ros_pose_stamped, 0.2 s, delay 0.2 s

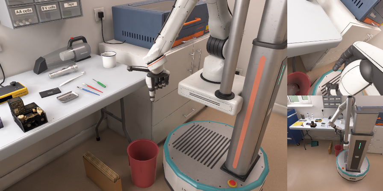R 255 299 695, 3 -4 -100, 57 -82 5, 25, tips 21 33 177, 22 97 178, 9 62 105, -14 57 94, -31 56 85. Camera -401 1075 1279, 59 -63 -50, -74 -67 -2
pose: {position: {x: 0.2545, y: 0.2992, z: 0.6954}, orientation: {x: 0.954, y: 0.298, z: 0.008, w: 0.022}}
gripper: {position: 0.0252}
thumb: {thumb_x: 0.0215, thumb_y: 0.0327, thumb_z: 0.1768}
index: {index_x: 0.0220, index_y: 0.0966, index_z: 0.1782}
middle: {middle_x: 0.0088, middle_y: 0.0618, middle_z: 0.1053}
ring: {ring_x: -0.0144, ring_y: 0.0574, ring_z: 0.0937}
little: {little_x: -0.0305, little_y: 0.0557, little_z: 0.0850}

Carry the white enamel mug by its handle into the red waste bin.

pose: {position: {x: 0.3031, y: 0.2908, z: 0.7803}, orientation: {x: 0.978, y: 0.205, z: 0.031, w: 0.036}}
gripper: {position: 0.0052}
thumb: {thumb_x: 0.0220, thumb_y: 0.0507, thumb_z: 0.1727}
index: {index_x: 0.0235, index_y: 0.0790, index_z: 0.1736}
middle: {middle_x: 0.0089, middle_y: 0.0616, middle_z: 0.1007}
ring: {ring_x: -0.0141, ring_y: 0.0582, ring_z: 0.0891}
little: {little_x: -0.0301, little_y: 0.0557, little_z: 0.0804}
